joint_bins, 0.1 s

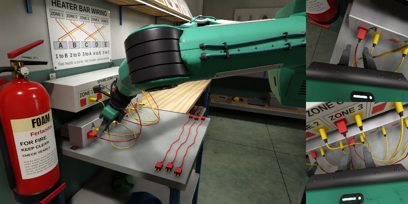R joints 99 12 -111 85 -111 69 -90, 710 -1 197, 50 -8 -86, -16 -99 0, 30. L joints 83 38 -106 91 52 -59 78, 717 222 81, 50 7 -86, 15 -99 1, 30. Torso joints 677. Base. Camera 272 812 424, 35 -89 -30, -93 -38 3

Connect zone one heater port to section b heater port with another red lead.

130 132 127 141 128 138 148 69 129 129 129 137 126 115 145 69 128 128 128 128
